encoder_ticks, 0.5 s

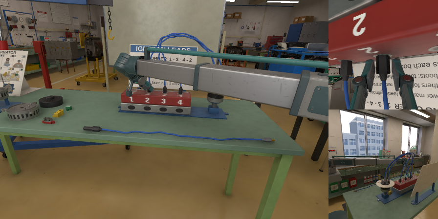R joints 31 90 239 232 -50 -86 86, 773 -640 125, -33 -69 -64, 90 -43 0, 28. Torso joints 582. Base. Camera 612 288 389, 7 -92 -38, -100 -9 3
2402,3071,239,232,1478,1075,3029,28,582,0,0,2048

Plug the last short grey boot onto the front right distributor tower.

2378,3098,221,214,1506,1041,2960,28,582,0,0,2048
